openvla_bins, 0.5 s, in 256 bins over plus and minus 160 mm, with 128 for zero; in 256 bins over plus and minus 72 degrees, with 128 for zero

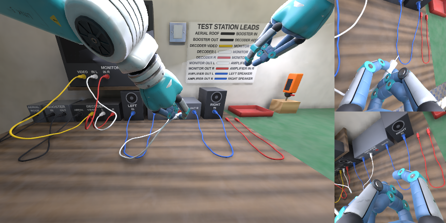R 228 -132 294, -26 50 82, 30 85 -43, 0, tips 0 18 96, 15 0 123, 0 -16 68, -15 0 123. L 27 8 290, 44 55 71, 51 -80 31, 0, tips 0 -18 96, 10 0 122, 0 17 67, -10 0 122. Base. Head 0 20. Camera 1061, 0 -94 -35

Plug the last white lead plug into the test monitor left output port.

128 128 128 128 128 128 0 128 128 128 128 128 128 128 128 128 128 128 128 53 76 127 129 100 118 0 128 128 128 128 128 128 128 128 128 128 128 128 128 128 128 128 128
